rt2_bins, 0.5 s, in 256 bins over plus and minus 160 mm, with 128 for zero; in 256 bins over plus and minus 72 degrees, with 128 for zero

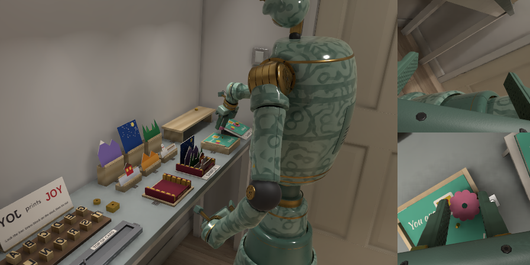R 421 -307 886, 35 -10 -93, -29 -96 0, 36. L 212 145 720, 33 -91 -25, -65 -41 64, 110. Base. Camera -226 1226 1508, 42 -83 -37, -89 -46 4

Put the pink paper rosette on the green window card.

0 110 147 112 128 128 128 177 128 128 128 128 128 128 0 128 128 128
